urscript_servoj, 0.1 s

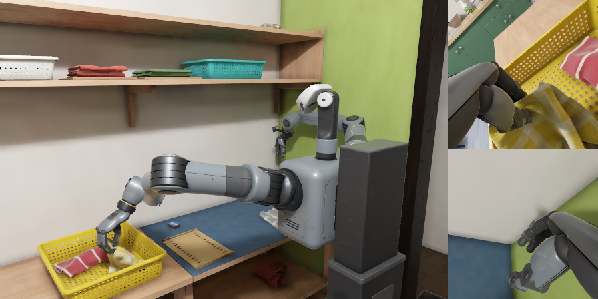R joints 99 77 -97 62 -88 60 -148, 701 -419 275, 0 0 -100, 91 -42 0, 45, tips 17 16 124, 26 78 124, 6 78 125, -15 78 121. L joints 87 105 -110 111 65 -81 125, 457 586 121, -1 1 -100, 12 -99 -1, 1, tips 14 -35 124, 24 -53 125, 6 -53 126, -13 -49 121. Torso joints 607. Base. Camera -601 804 663, 82 -53 -20, -55 -84 -2
servoj([1.7295, 1.3441, -1.6943, 1.0760, -1.5376, 1.0437, -2.5811]) # right
rq_move(135) # right
set_thumb([0.017, 0.016, 0.124]) # right
set_index([0.026, 0.078, 0.124]) # right
set_middle([0.006, 0.078, 0.125]) # right
set_ring([-0.015, 0.078, 0.121]) # right
servoj([1.5115, 1.8381, -1.9258, 1.9388, 1.1315, -1.4222, 2.1842]) # left
rq_move(251) # left
set_thumb([0.014, -0.035, 0.124]) # left
set_index([0.024, -0.053, 0.125]) # left
set_middle([0.006, -0.053, 0.126]) # left
set_ring([-0.013, -0.049, 0.121]) # left
set_torso([0.607])
set_base([0.000, 0.000, 0.0000])

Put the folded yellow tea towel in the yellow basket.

set_index([0.027, 0.078, 0.125]) # right
servoj([1.4894, 1.8344, -1.9351, 1.9142, 1.1211, -1.3869, 2.1796]) # left
rq_move(255) # left
set_thumb([0.019, -0.058, 0.115]) # left
set_index([0.023, -0.040, 0.119]) # left
set_middle([0.006, -0.045, 0.122]) # left
set_ring([-0.012, -0.047, 0.121]) # left
set_base([0.000, 0.000, 0.0002])
